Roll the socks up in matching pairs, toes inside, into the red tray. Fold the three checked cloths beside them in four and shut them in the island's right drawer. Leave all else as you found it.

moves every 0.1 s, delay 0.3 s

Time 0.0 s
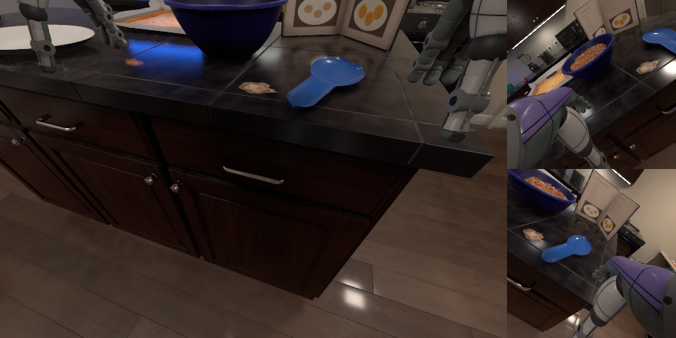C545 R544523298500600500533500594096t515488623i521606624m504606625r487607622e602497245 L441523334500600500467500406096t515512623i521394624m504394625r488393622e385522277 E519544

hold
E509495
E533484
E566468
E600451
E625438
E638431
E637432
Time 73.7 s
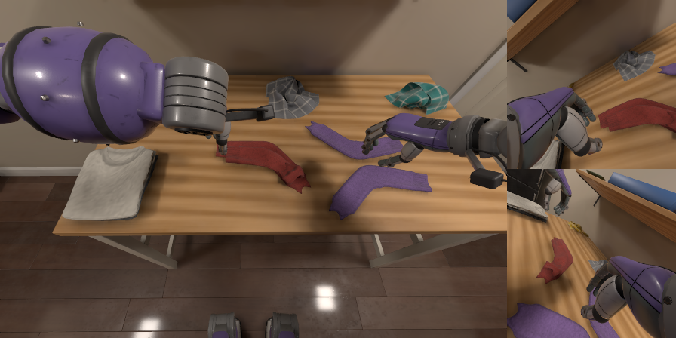C557 R569594319489598514437482576026t515526624i521567625m504568625r488568622e627530235 L478587324500600500514500401032t515477624i521430625m504430625r487430621e406532290 E500557

L450494497500516500500
L450494496500515500500
L450494496500515500500
L450494496500516500500
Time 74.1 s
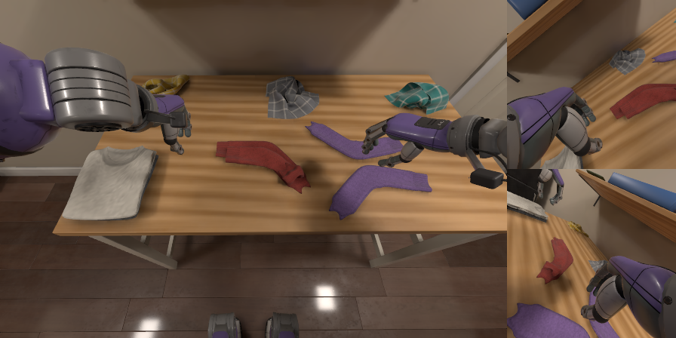C557 R569594320489598514437482576026t515526624i521567625m504568625r488568622e627530235 L457585322500600500490500401032t515477624i521430625m504430625r487430621e385529267 E500557

L452494497500515500500
L470496498500510500500
L489499500
hold
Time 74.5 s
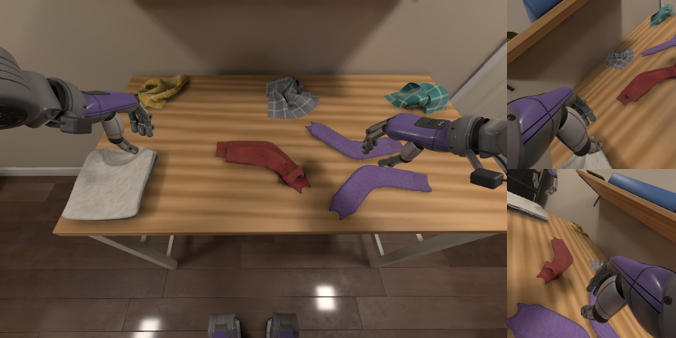C557 R569594320489598514437482576026t515526624i521567625m504568625r488568622e627530235 L437582320500600500469500405032t515477624i521430625m504430625r487430621e376528244 E500557

hold
hold
hold
L500500499
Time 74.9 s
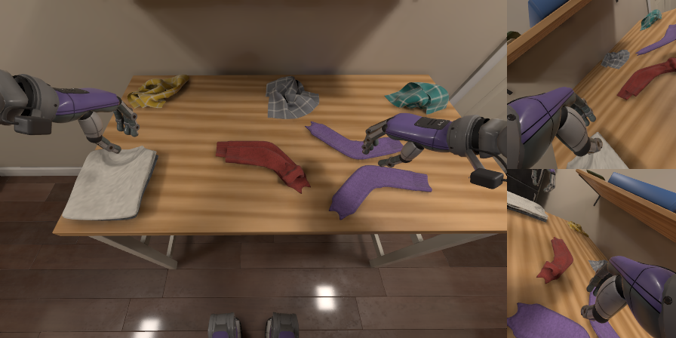C557 R569594320489598514437482576026t515526624i521567625m504568625r488568622e627530235 L434582320500600500465500406032t515477624i521430625m504430625r487430621e375528241 E500557

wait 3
L516509500500497500500
L532518501500495500500
L541523501500494500500e511504539
L542523501500494500500
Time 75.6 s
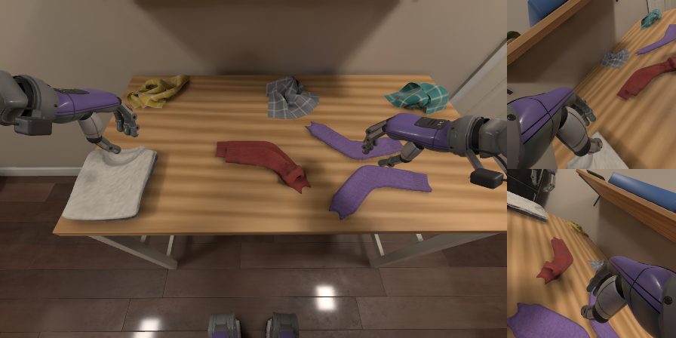C557 R569594320489598514437482576026t515526624i521567625m504568625r488568622e627530235 L434582320500600500466500406032t515477624i521430625m504430625r487430621e376528243 E500557

L541522501500493500500
L539522500500493500500
L540522500500494500500
L540521501500494500500
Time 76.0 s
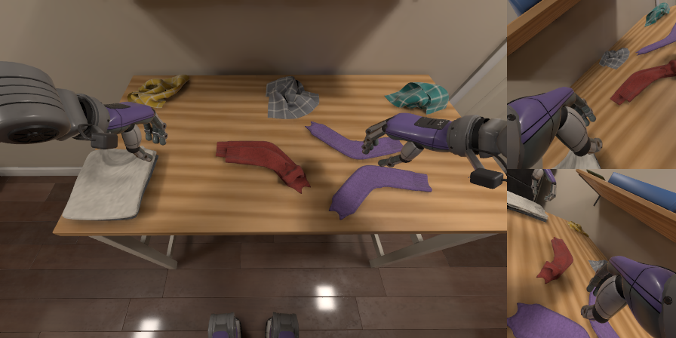C557 R569594320489598514437483576026t515526624i521567625m504568625r488568622e627530235 L451591321500600500474500403032t515477624i521430625m504430625r487430621e381531260 E500557

L540521501500494500500e533516540
L541522501501494500500
L539522501501493500500
L538522500500494500500
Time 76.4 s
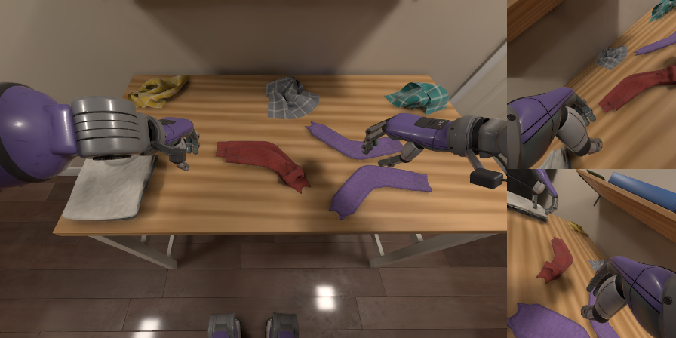C557 R569594320489598514437483576026t515526624i521567625m504568625r488568622e627530235 L468600321500600500483500401032t515477624i521430625m504430625r487430621e394539278 E500557

L531519501500496500500
L524519502e525514513
L519518503e519511509
L518518502e518511507
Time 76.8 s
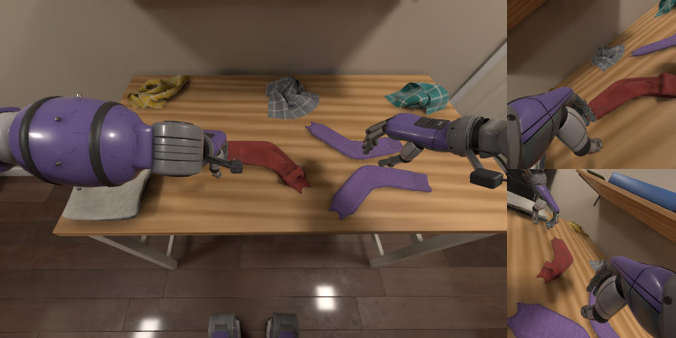C557 R569594320489598514437483576026t515526624i521567625m504568625r488568622e627530235 L484609321500600500492500400032t515477624i521430625m504430625r487430621e409548289 E500557

L518518502e518512506
L517517502
L511513502
L504509502
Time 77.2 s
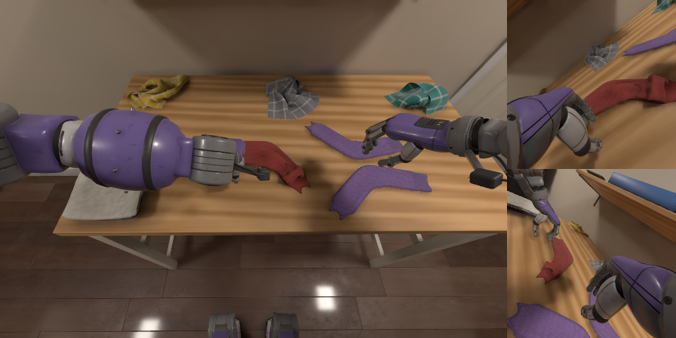C557 R569594320489598514437482576026t515526624i521567625m504568625r488568622e627530235 L492617322500600500493500400032t515477624i521430625m504430625r487430621e417553292 E500557

L500507502
L500506501
hold
L500501500
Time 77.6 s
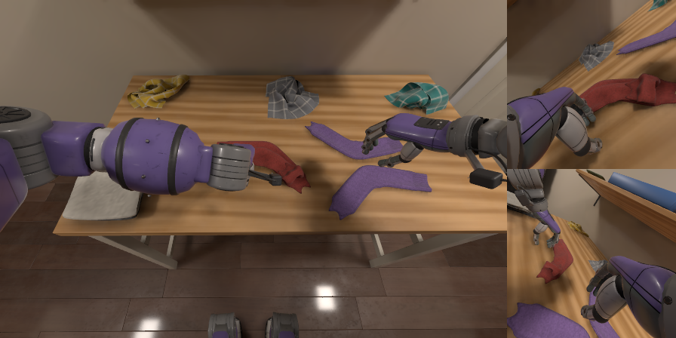C557 R569594320489598514437482576026t515526624i521567625m504568625r488568622e627530235 L495622323500600500493500400032t515477624i521430625m504430625r487430621e420556293 E500557

hold
hold
L500500503
L500500506
L500500507
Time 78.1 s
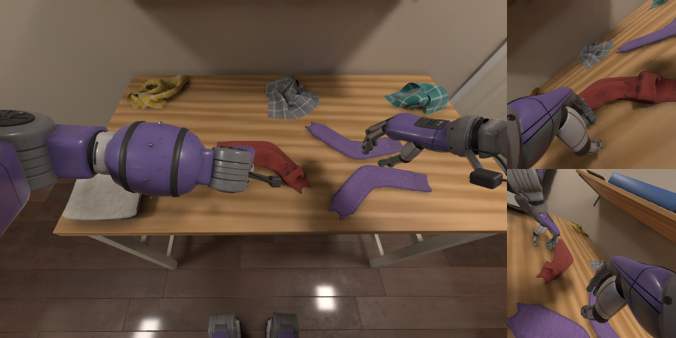C557 R569594320489598514437482576026t515526624i521567625m504568625r488568622e627530235 L496624323500600500493500400032t515477624i521430625m504430625r487430621e420556293 E500557

L501500507
L501500507
L500500508
L500500507
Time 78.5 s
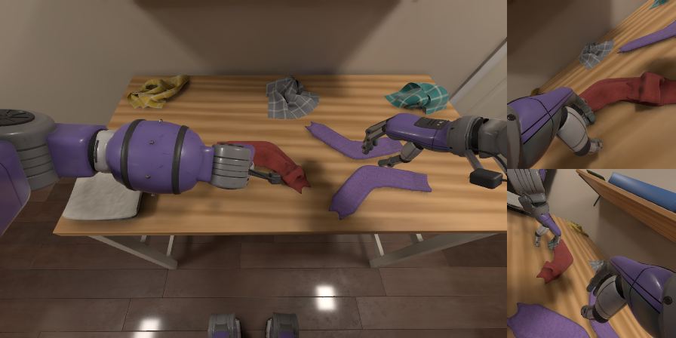C557 R569594320489598514437482576026t515526624i521567625m504568625r488568622e627530235 L496624326500600500493500400032t515477624i521430625m504430625r487430621e421556293 E500557

L501499507
L501499507
L500500508
L500500507e501496502
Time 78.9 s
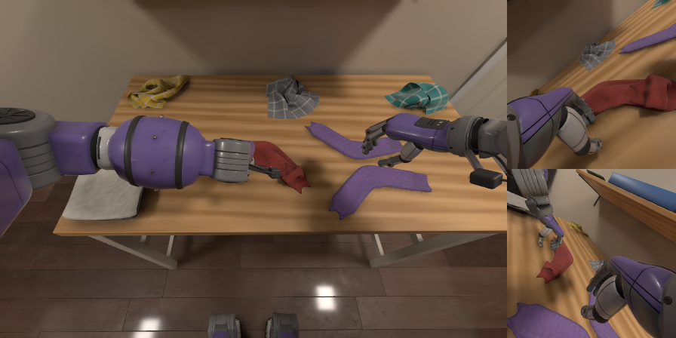C557 R569594320489598514437482576026t515526624i521567625m504568625r488568622e627530235 L496624329500600500493500400032t515477624i521430625m504430625r487430621e422555293 E500557

L500500507e501496503
hold
hold
hold
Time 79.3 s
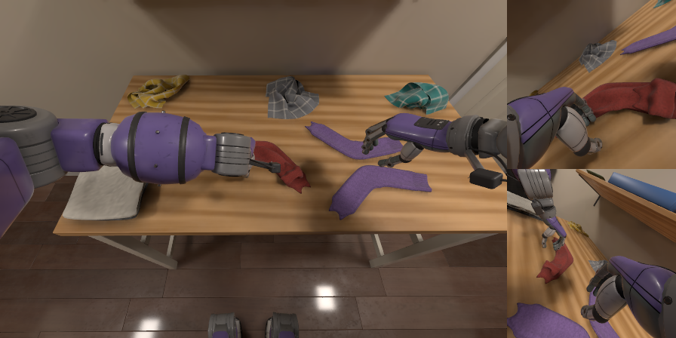C557 R569594320489598514437482576026t515526624i521567625m504568625r488568622e627530235 L496623332500600500493500400032t515477624i521430625m504430625r487430621e422554294 E500557

hold
L498495496
L496490491
L495487488
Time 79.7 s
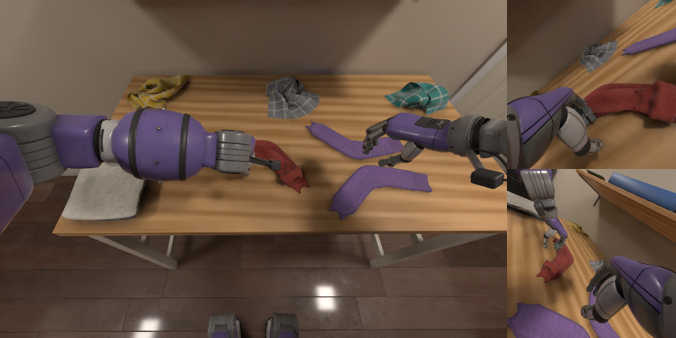C557 R569594320489598514437482576026t515526624i521567625m504568625r488568622e627530235 L496623332500600500493500400032t515477624i521430625m504430625r487430621e422554294 E500557

L494488487500501500500
L485491489500506500500
L476493489500512500500
L470494489500515500500e463483481
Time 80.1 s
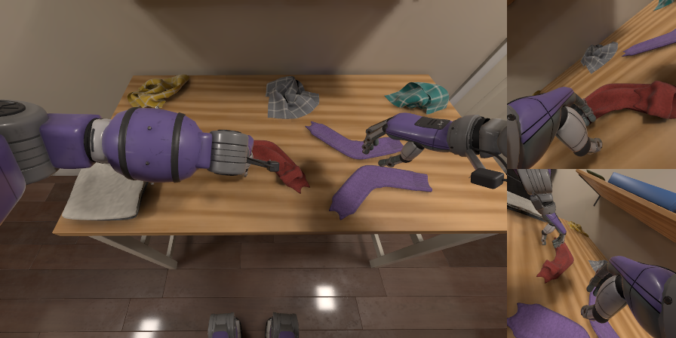C557 R569594320489598514437482576026t515526624i521567625m504568625r488568622e627530235 L495619329500600500493500400032t515477624i521430625m504430625r487430621e419552293 E500557

L470494490500515500500e464481479
L469494490499515500500e464481476
L471495489499514500500e467484475
L470494489499515500500e468483472
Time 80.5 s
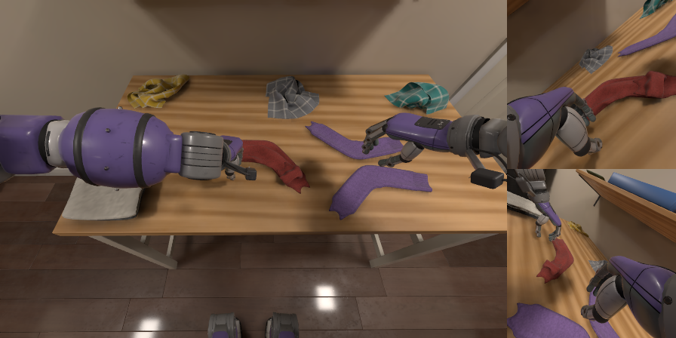C557 R569594320489598514437482576026t515526624i521567625m504568625r488568622e627530235 L484616324500600501476501403032t515477624i521430625m504430625r487430621e404546286 E500557

L470494489500515500500e471483471
L470494490500515500500
L472495491500514500500
L483496494500508499500
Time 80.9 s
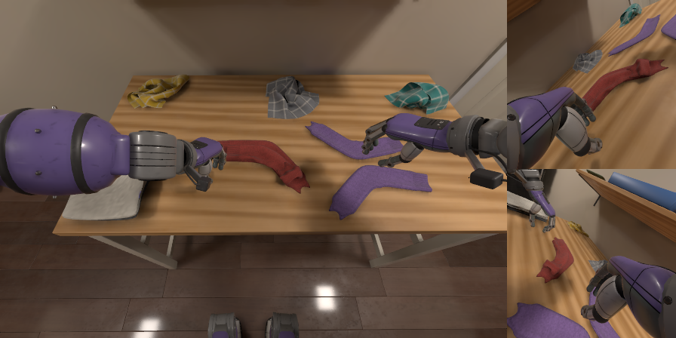C557 R569594320489598514437482576026t515526624i521567625m504568625r488568622e627530235 L472614320500600500456500410032t515477624i521430625m504430625r487430621e391539275 E500557

L493499497
hold
hold
hold
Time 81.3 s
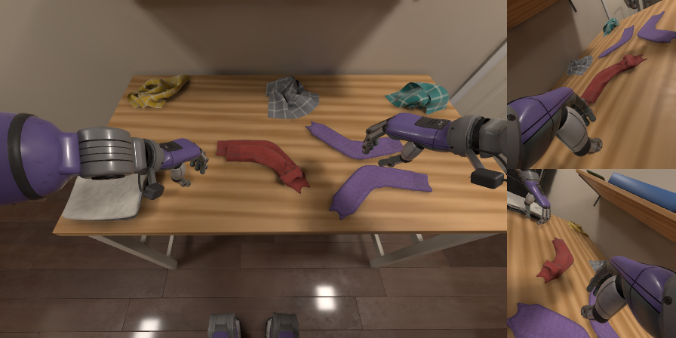C557 R569594320489598514437482576026t515526624i521567625m504568625r488568622e627530235 L463612316501600501442501418032t515477624i521430625m504430625r487430621e385535266 E500557

R486506500501501501500t500497500i500503500m500502500r500503500
R472512501
R463515501502501502500t500498500i500502500m500502500
R464513501503502502500
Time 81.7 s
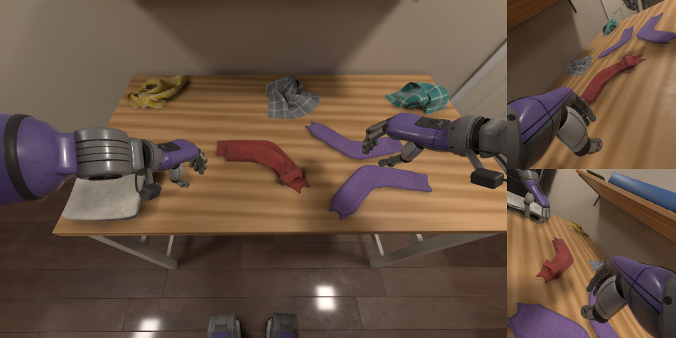C557 R569594320489598514437482576026t515526624i521567625m504568625r488568622e627530236 L463612316501600501443501418032t515477624i521430625m504430625r487430621e385535266 E500557

R463513500503502502500
R463513501502502502500e492509529
R463513502502502502500
R466513502503502502500
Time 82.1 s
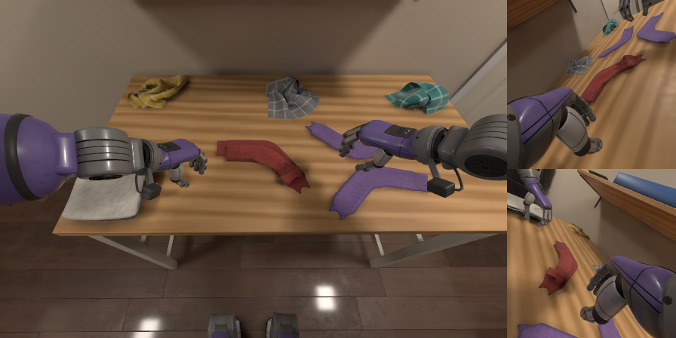C557 R554600320487598517439479577031t515524625i521570625m504570625r488571622e625532246 L463612316501600501443501418032t515477624i521430625m504430625r487430621e385535266 E500557

R472515500
R480516501
R485517501
R485518501
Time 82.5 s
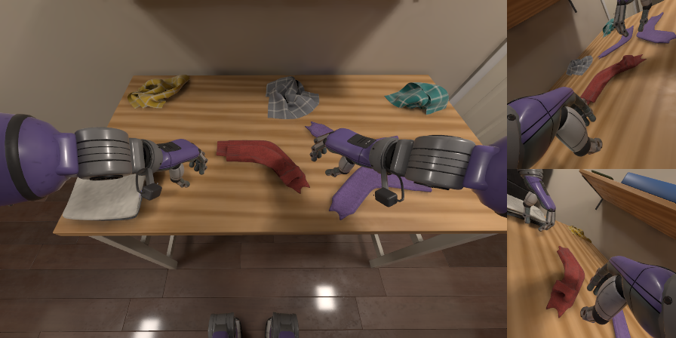C557 R539606321485597520442475577031t515524625i521570625m504570625r488571622e620539257 L463612316501600500443501418032t515477624i521430625m504430625r487430621e385535266 E500557

R484518501
R486518501
R491515500
R497510501
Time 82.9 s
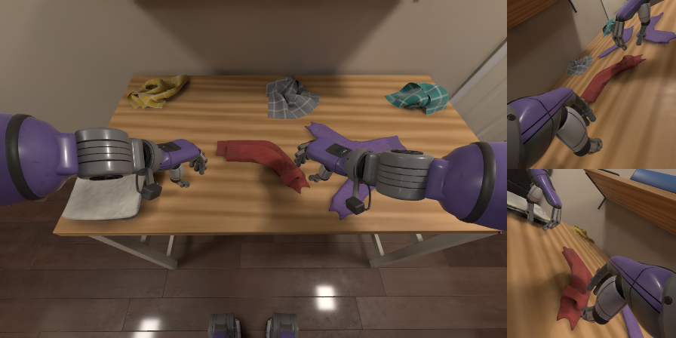C557 R532613321485597521442474577031t515524625i521570625m504570625r488571622e616546263 L463612316501600501443501418032t515477624i521430625m504430625r487430621e385535267 E500557

R499508501e498503503
R500508501e498502503
R500509501
R499509500
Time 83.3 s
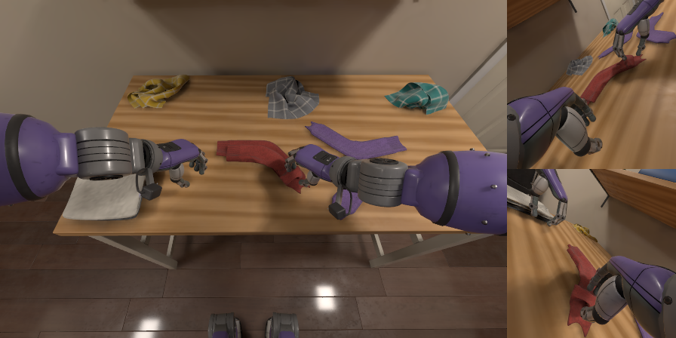C557 R529619321485597521442474577031t515524625i521570625m504570625r488571622e614550265 L463612316501600501443501418032t515477624i521430625m504430625r487430621e385536267 E500557

hold
hold
hold
hold
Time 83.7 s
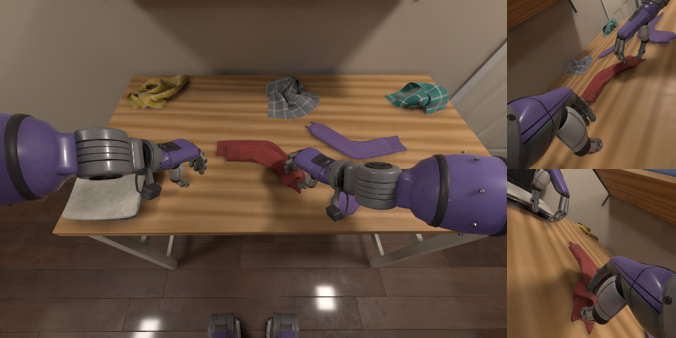C557 R529622322485597521442474577031t515524624i521570625m504570625r488571622e613551265 L463612316501600501443501418032t515477624i521430625m504430625r487430621e385535266 E500557

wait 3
R500502501t500505500i500495500m500495500r500495500
R499502502
R499502502t500505500i500495500m500495500r500495500
R499501502t500504500i500495500m500495500r500495500
R499501502i500495500m500495500r500495500
R498502502t500503500i500495500m500495500r500495500
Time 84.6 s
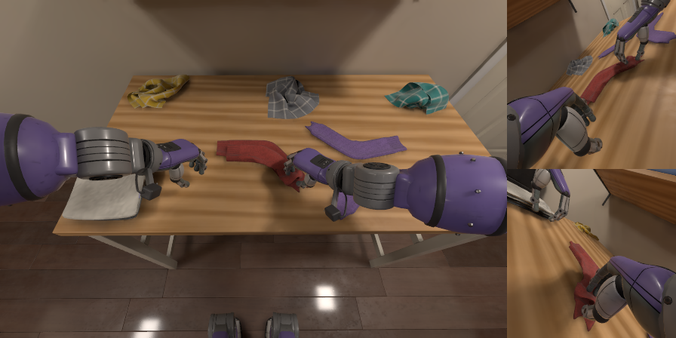C557 R528622322485597521442474577022t515529624i521566625m504566625r488566622e613551266 L463612316501600501443501418032t515477624i521430625m504430625r487430621e385535267 E500557

R498502502t500503500i500495500m500495500r500495500
R499502502t500503500i500495500m500494500r500495500
R499501502t500503501i500494500m500494500r500494500
R499502502t500503501i500494500m500494500r500494500
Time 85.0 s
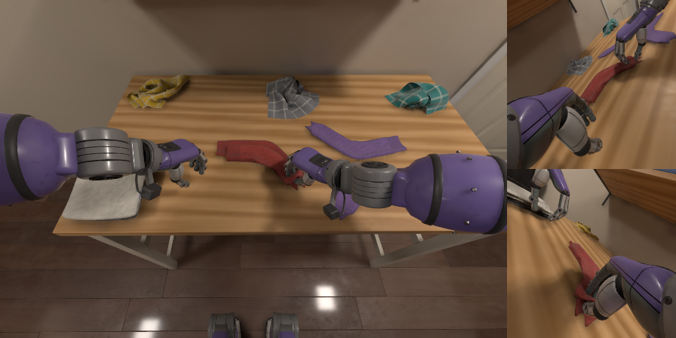C557 R528623323485597521442474577011t515533624i521560626m504560626r488560622e612552266 L463612316501600501443501418032t515477624i521430625m504430625r487430621e385535266 E500557

R498502502t500505500i500493499m500493499r500494500
R499503502t500507500i500493499m500493499r500494500
Rt500504499m500495499r500495500
R500503501t500510497i499494498m500495498
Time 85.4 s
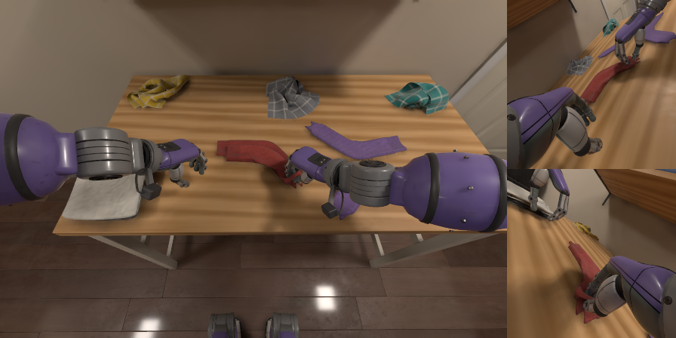C557 R527623324485597521442474577003t515536625i521554626m504554626r488553622e612552267 L463612316501600501443501418032t515477624i521430625m504430625r487430621e385535267 E500557

Rt501515495i499491497m501494497
Rt501518494i499490496m501493496
Rm501493497
hold
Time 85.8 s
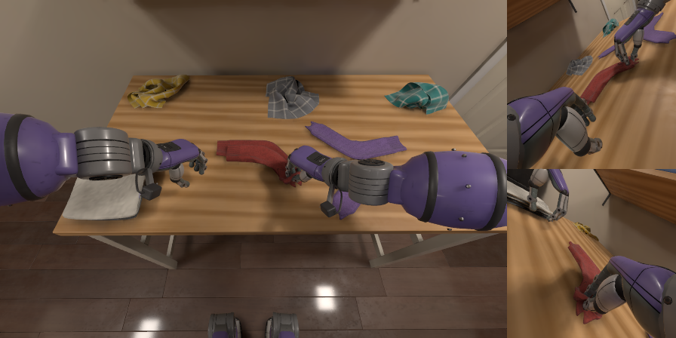C557 R527623324485597521442474577001t515536626i521552626m503552627r487547622e611552268 L463612316501600501443501418032t515477624i521430625m504430625r487430621e385535267 E500557

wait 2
R500499502497500498500
R499494502494500496500
R498491503493500495500
R497490503493500495500
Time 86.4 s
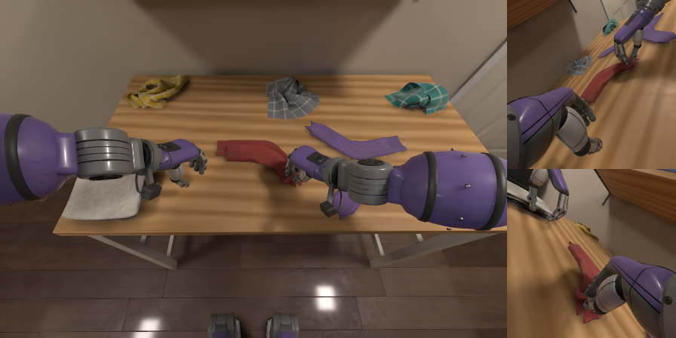C557 R527623324485597521442475577000t515537625i522552626m504552627r487547622e611551268 L463612316501600501443501418032t515477624i521430625m504430625r487430621e385535267 E500557

R497490504491500493500
R496491505489500491500
R495492507487500490500e480474529
R495493507487500490500
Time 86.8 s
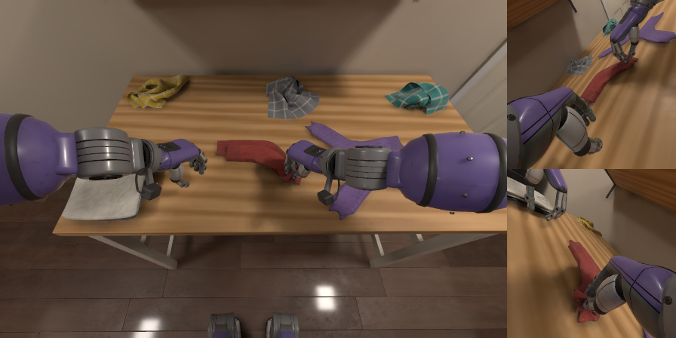C557 R526619325492599511441487579000t515537625i522552626m504552627r487547622e609545275 L463612316501600501443501418032t515477624i521430625m504430625r487430621e385535266 E500557

R495492507487500490500
R495493506487500491500
R494495508487500491500
R494498508488500491500
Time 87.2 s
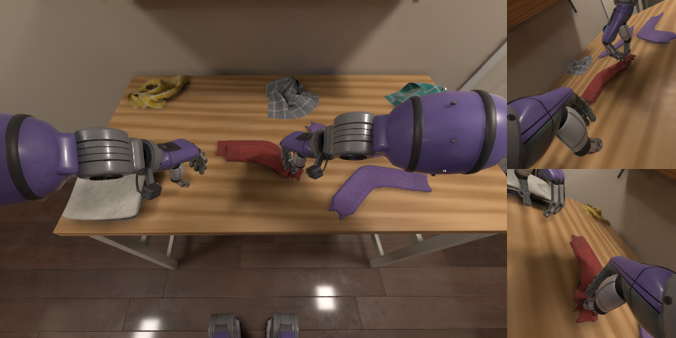C557 R525616327506600493440509580000t515536625i522552626m504552627r487547622e600535286 L463612316501600501443501418032t515477624i521430625m504430625r487430621e385536267 E500557

R493499509488500491500
R493499509488500491500
R493499509489500491500
R494499508490500492500
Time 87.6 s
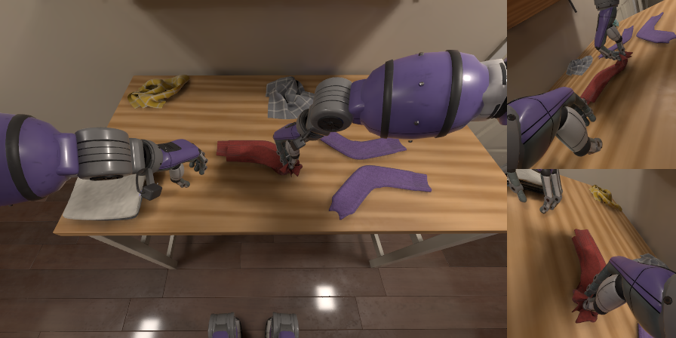C557 R523615329519595475443531576000t515536626i522552626m504551627r487547622e589531294 L463612316500600501443501418032t515477624i521430625m504430625r487430621e385535267 E500557

R496500505493500495500
hold
hold
hold
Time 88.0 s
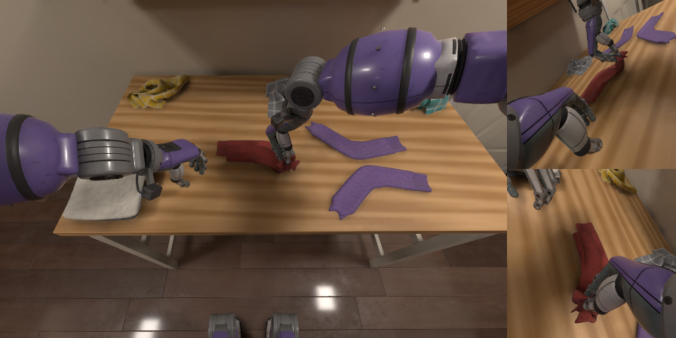C557 R521614332529587461448549570000t515536626i522552626m504551627r487547622e579531300 L463612316500600501443501418032t515477624i521430625m504430625r487430621e385535267 E500557

R498501503498500498500e491498504
R496503506495500496500
R494503508494500495500
R494503508494500495500
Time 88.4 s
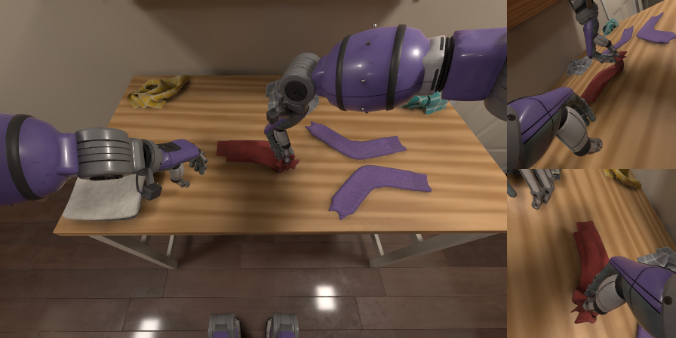C557 R521614332530586460448550569000t515536626i522552626m504551627r487547622e578531300 L463612316501600501443501418032t515477624i521430625m504430625r487430621e385536267 E500557

R494503507494500495500
R494504506494500496500
R495505506495500497500
R496505506498500498500
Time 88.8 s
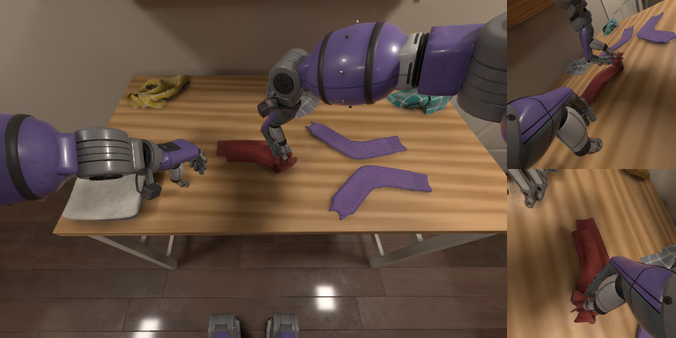C557 R519615335536580452452560564000t515536626i522552626m504551627r487547622e568533303 L463612316500600501443501418032t515477624i521430625m504430625r487430621e385535266 E500557

R497506504499500499500
R497506504499500499500
R497506505499500499500
R497506504499500499500
